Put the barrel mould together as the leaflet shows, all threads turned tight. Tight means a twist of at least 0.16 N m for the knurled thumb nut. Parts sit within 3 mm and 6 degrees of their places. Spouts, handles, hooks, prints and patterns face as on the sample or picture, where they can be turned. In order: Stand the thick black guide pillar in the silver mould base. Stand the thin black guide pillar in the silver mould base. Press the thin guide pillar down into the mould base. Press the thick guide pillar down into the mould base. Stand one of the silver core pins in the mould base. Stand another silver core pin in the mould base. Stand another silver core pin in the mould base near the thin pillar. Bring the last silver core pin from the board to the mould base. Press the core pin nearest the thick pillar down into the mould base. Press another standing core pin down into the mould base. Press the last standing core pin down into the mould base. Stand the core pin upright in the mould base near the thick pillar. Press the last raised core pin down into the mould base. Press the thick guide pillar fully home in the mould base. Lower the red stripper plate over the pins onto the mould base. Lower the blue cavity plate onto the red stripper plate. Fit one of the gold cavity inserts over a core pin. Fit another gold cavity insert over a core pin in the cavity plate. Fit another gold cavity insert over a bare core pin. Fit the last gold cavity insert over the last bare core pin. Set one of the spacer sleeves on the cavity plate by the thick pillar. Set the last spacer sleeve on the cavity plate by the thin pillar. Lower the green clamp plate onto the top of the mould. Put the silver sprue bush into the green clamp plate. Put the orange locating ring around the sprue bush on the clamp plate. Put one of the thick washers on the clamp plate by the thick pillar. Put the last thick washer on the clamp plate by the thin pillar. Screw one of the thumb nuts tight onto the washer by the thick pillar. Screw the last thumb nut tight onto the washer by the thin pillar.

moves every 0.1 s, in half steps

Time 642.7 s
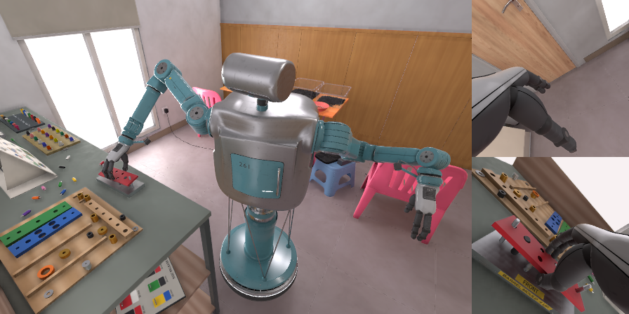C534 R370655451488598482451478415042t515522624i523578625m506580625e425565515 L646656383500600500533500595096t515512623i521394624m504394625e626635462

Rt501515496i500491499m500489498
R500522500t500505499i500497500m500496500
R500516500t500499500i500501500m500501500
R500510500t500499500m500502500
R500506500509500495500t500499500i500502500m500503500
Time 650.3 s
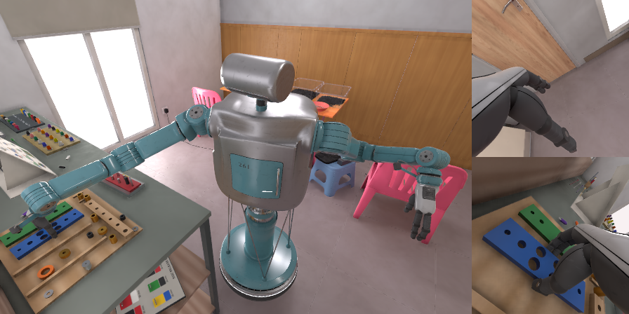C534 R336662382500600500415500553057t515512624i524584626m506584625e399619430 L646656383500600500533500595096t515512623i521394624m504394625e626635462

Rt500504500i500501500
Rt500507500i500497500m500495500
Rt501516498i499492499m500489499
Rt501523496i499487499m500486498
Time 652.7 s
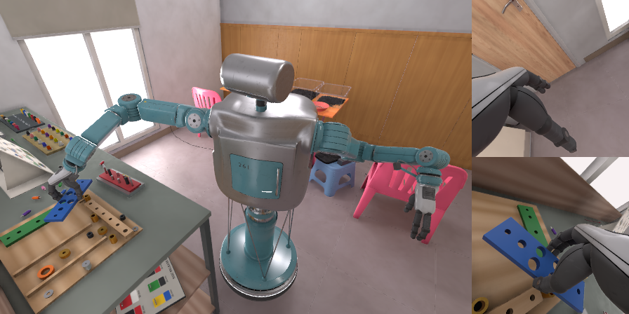C534 R348645407499600500400499492053t516514624i524582625m507582625e393585479 L646656383500600500532500595096t515512623i521394624m504394625e626635462

R526488554499464498500
R525488555500464500500
R524488553500464500500
R525488552502464499500
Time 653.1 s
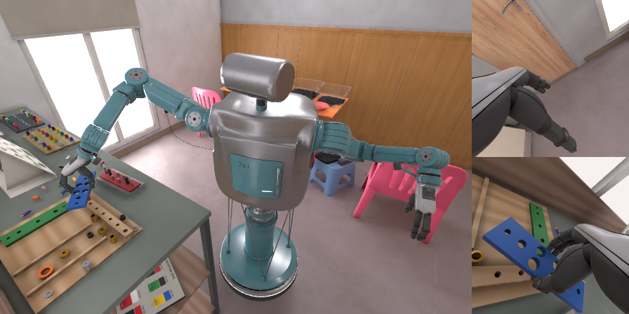C534 R354644419499600500406499466053t516514624i524582625m507582625e403566489 L646656383500600500532500595096t515512623i521394624m504394625e626635462

R525488552502464499500
R526488554500464500500
R526490554499462498500
R528490555500462497500
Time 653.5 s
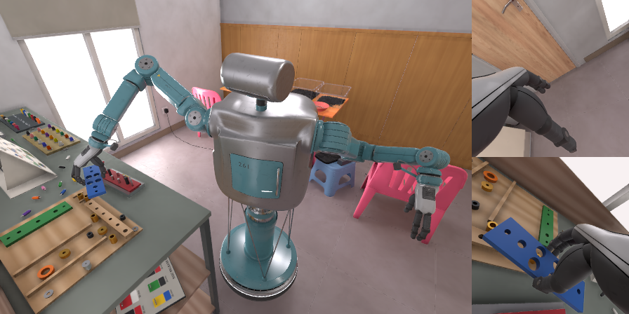C534 R359642429499600500417499445053t516514624i524582625m507582625e413556497 L646656383500600500532500595096t515512623i521394624m504394625e626635462

R526488556500464500500
R527488558501464502500
R530490561501464502500
R531496560500464500500
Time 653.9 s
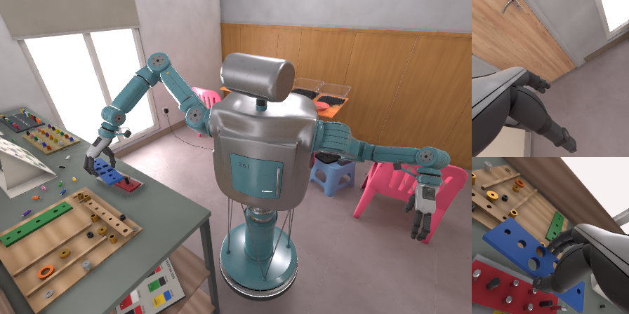C534 R365640443499600500436499423053t516514624i524582625m507582625e423559509 L646656383500600500533500595096t515512623i521394624m504394625e626635462

R527504548502470499500
R520510533502478499500
R510508515502488499500
R504502505
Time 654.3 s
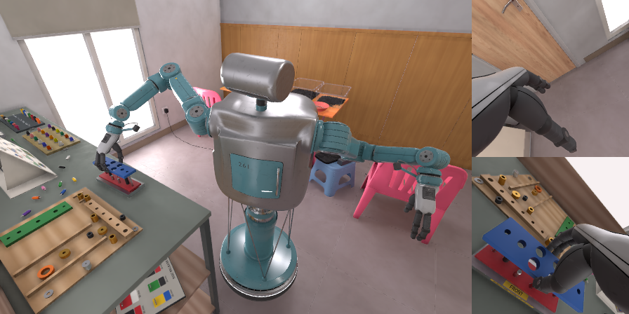C534 R369642450499600500450499414053t516514624i524582625m507582625e428569519 L646656383500600500533500595096t515512623i521394624m504394625e626635462

hold
hold
R500506500501500502500
R502514499
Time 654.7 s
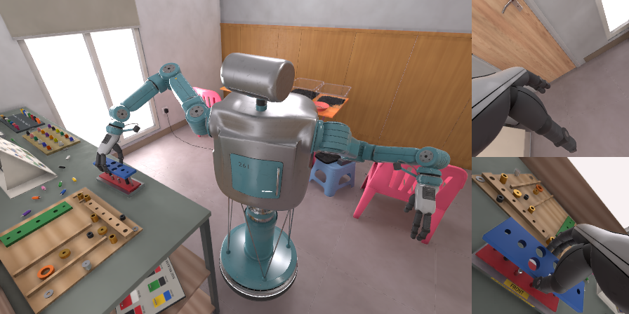C534 R369643451499600500450500414053t516514624i524582625m507582625e428569519 L646656383500600500533500595096t515512623i521394624m504394625e626635462

R503514500503500500500
R502510499
R500508500
R500508500
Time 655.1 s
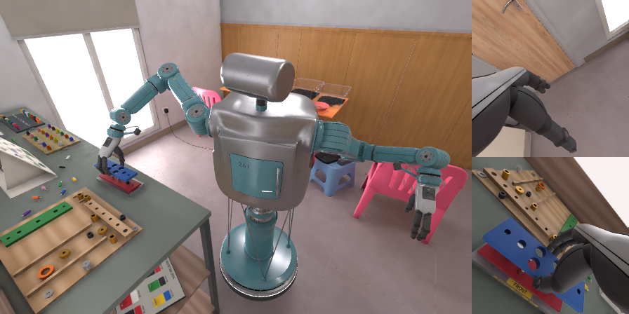C534 R369646451499600502450501414053t516514624i524582625m507582625e427569518 L646656383500600500533500595096t515512623i521394624m504394625e626635462

hold
hold
hold
hold
R500500500498502501500
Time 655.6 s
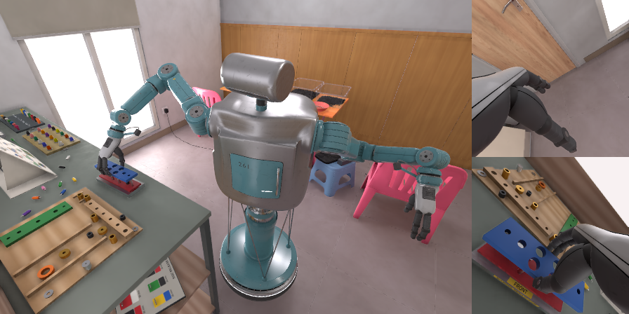C534 R369647451499600501450501414053t516514624i524582625m507582625e427569518 L646656383500600500533500595096t515512623i521394624m504394625e626635462

R501502502
R501504502
R500506500
R500514500
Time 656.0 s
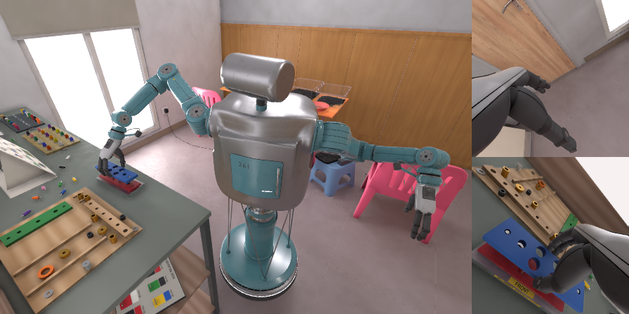C534 R369649451499600501449500414053t516514624i524582625m507582625e426570518 L646656383500600500533500595096t515512623i521394624m504394625e626635462

R500522500
R500530500
R500534500
R501530502
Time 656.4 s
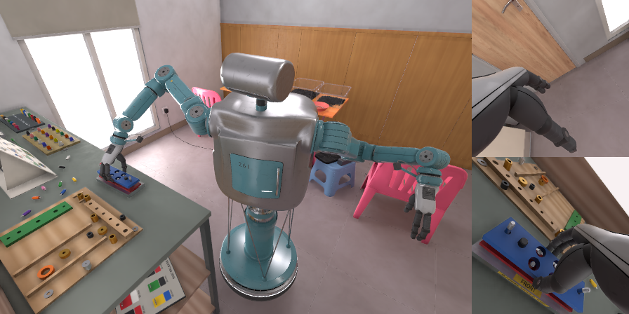C534 R369656451499600501449500414053t516514624i524582625m507582625e424571517 L646656383500600500533500595096t515512623i521394624m504394625e626635462

R501522502
R500510500
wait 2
R500500500t500518497i500491500m499491499
Rt500506500i500497500m500497500
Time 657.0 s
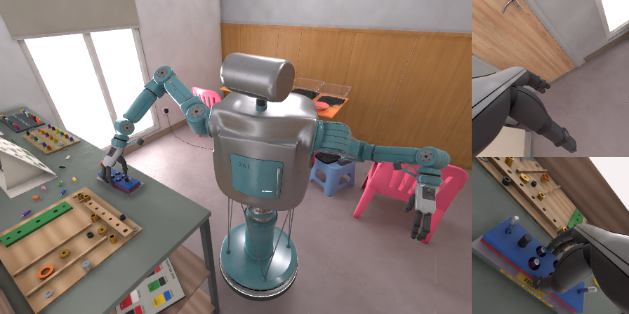C534 R369658451499600501449500414053t516514624i524582625m507582625e422572516 L646656383500600500533500595096t515512623i521394624m504394625e626635462

R501498502t500499500i500501500m500501500
Rt500499500i500501500m500501500
R500496500t500499500i500502500m500502500
R502492499t500498500i500502500m500502500
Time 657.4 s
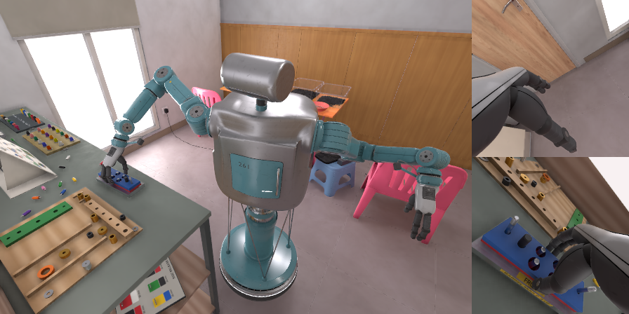C534 R369658451499600501449500414057t516512625i524584625m507584625e423572516 L646656383500600500533500595096t515512623i521394624m504394625e626635462

R502476499500496500500t500493500i500505500m500505500
R502458493500492500500t500493500
R510446471499484498500t500495500i500502500m500502500
R517444452499478498500
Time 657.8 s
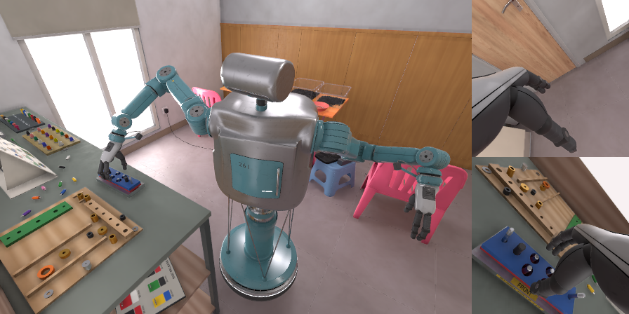C534 R370650448499600501454500411068t515506625i524588625m507588625e425572518 L646656383500600500533500595096t515512623i521394624m504394625e626635462

R513464463500484500500
hold
hold
hold
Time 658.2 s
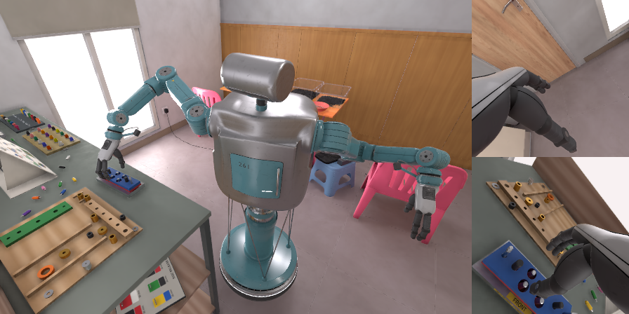C534 R372645444499600501461500408067t515505625i524588625m507588625e424572517 L646656383500600500533500595096t515512623i521394624m504394625e626635462

R512496459500484500500t500502500i500497500m500497500
R527492417500468500500t500508500i500492500m500492500
R533494402500462500500t500511500i500488500m500488500
R533498405499464498500t500511500i500488500m500488500
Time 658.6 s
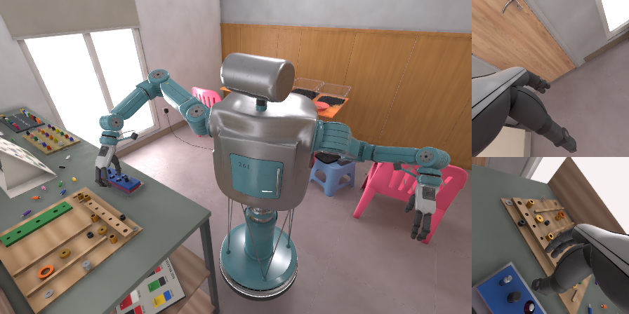C534 R377644428499600500482500402051t516513625i524579626m507579626e416574512 L646656383500600500533500595096t515512623i521394624m504394625e626635462

R533500408499464498500t500510500i500495500m500495500
R531500409500464500500t500504500i500495500m500495500
R530500410498464501500t500503500m500497500
R531500412497464500500t499500500i500499500m500499500
